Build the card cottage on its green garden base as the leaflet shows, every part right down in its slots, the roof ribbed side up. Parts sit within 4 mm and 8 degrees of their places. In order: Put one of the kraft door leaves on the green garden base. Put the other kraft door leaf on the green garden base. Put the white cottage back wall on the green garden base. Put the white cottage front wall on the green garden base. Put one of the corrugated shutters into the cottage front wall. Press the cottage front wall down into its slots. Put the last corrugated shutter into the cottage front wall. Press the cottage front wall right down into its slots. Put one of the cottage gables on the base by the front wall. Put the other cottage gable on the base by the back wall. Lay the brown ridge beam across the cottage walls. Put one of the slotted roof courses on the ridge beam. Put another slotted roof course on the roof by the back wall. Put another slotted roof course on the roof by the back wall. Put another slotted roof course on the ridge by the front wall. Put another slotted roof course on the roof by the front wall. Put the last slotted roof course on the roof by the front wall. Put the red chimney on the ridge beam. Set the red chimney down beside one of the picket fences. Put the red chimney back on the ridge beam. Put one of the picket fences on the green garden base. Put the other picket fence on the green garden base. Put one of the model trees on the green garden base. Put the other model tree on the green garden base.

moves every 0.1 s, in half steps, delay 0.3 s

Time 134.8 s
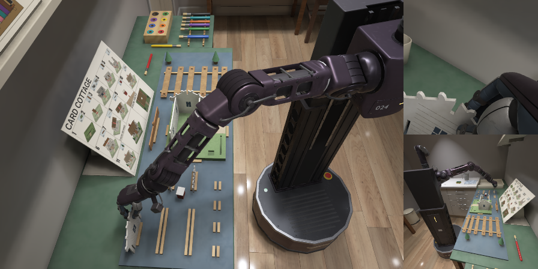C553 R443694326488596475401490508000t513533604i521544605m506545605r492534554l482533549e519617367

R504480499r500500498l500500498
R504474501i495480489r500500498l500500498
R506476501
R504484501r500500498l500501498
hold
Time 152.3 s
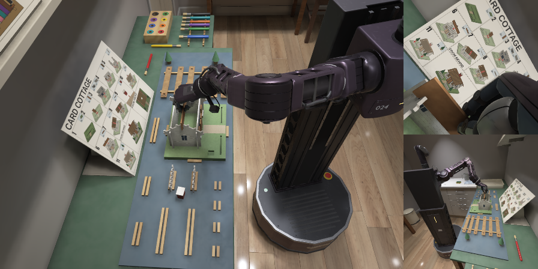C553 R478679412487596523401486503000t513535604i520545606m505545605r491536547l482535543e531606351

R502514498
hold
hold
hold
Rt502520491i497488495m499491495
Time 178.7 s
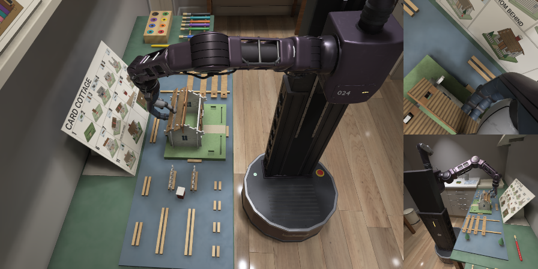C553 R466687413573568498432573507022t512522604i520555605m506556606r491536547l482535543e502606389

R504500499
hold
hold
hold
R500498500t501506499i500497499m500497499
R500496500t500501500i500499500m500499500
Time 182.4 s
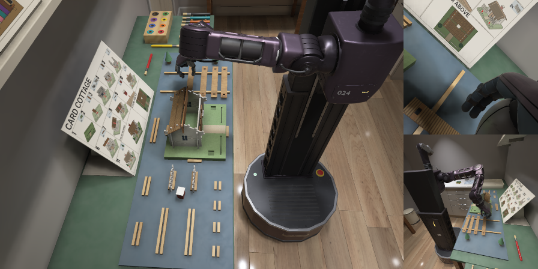C553 R478702480510599500401510506029t513518605i520560606m506561606r492534555l482533549e492629423

hold
hold
R502498498
hold
hold
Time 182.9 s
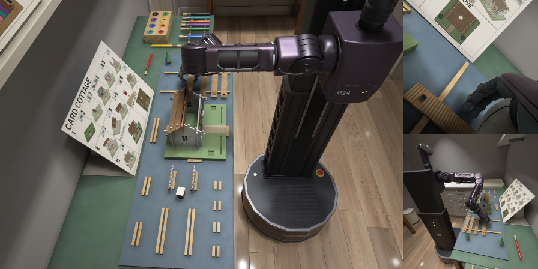C553 R479711481500600500400500506029t513518605i520560606m506561606r492534555l482533549e492638425

hold
R501498496
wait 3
R502506498
R502514498500500498500
R502520498
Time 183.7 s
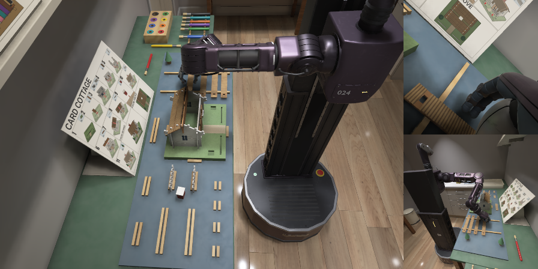C553 R479711481500600500400500506029t513518605i520560606m506561606r492534555l482533549e492637425

R502518498
R502512498
hold
hold
Rt500506500i500494500m499494500
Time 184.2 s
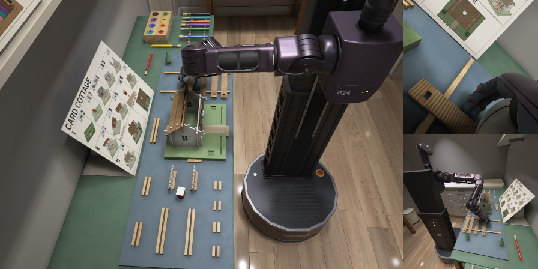C553 R479715481501600500400501506029t513518605i520560606m506561606r492534555l482533549e492640425

hold
Rt500505500i500494500m500494500
Rt500503499i499498499m500498499
Rt501508498i499496499m500497498r500500499
Rt501513496i499494498m500495497r500500497l501500498
Rm500495498
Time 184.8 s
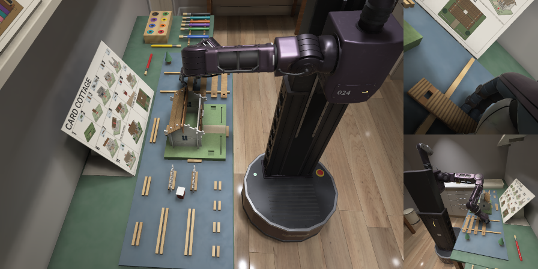C553 R479715481500600500400501506023t513520605i521556606m505556606r492534555l482533549e492640425

R502488500t501512497
R502478500r500500498l501500498
R502470498r500500498
R504472497
R502480498r500500498l500500498
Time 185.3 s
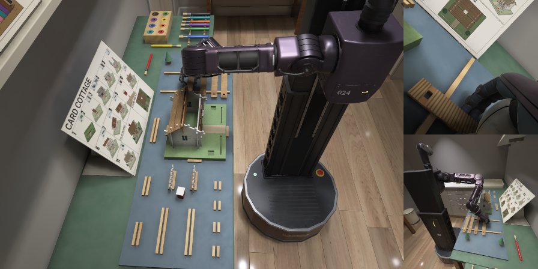C553 R479713481500600500400500506022t513522604i520556606m506556605r492534552l482533547e492639425

hold
hold
Rr500501498l500501499
hold
R504492497
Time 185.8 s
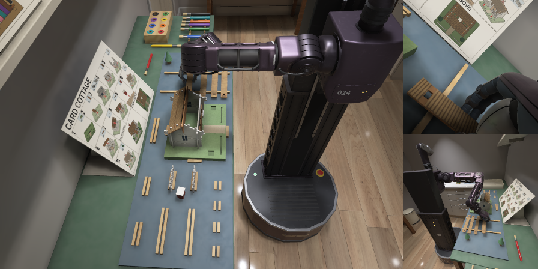C553 R479709481500600500400500506022t513522604i520556606m506556605r492534549l482533544e492636424

R502480498
R501458496
R499432492502500498500e499452482
R495410483501500494500e503428469
R486396468500500488500e508410454
R479400449497500482500e517398442
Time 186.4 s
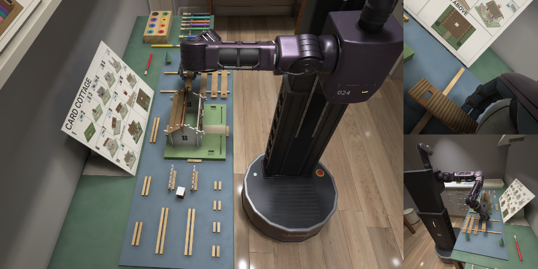C553 R479702480501600500400501506022t513522604i520556606m506556605r492535548l482534544e492631423

R470408430498500476500e525398433
R465430415497500470500e532412426
R459450403498500466500e532436426
R454472394498502464500e527464431
R451488391498502462500
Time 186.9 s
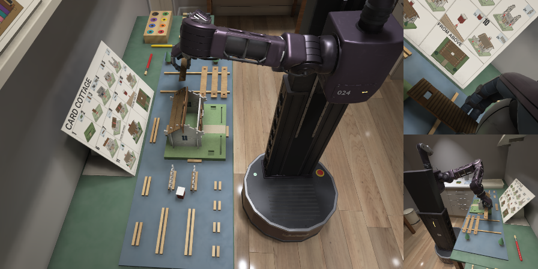C553 R474682469514599499401514506022t513522604i520556605m506556605r492535548l482534544e495612412

R453500388497502460500
R453506388495500460500
R457512392496500462500
R459518391496502462500e492522499
R469522400496502464500e489516516
